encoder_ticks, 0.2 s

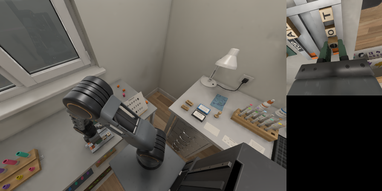R joints -30 32 123 6 32 115, 358 188 54, -12 -1 -99, -99 0 12, 23. Torso joints 477. Base. Camera -3 113 742, 48 -45 -75, -69 -73 0
1701,2407,3446,2117,2411,3357,23,477,0,0,2048

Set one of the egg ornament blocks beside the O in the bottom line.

1703,2422,3445,2120,2397,3352,19,477,0,0,2048
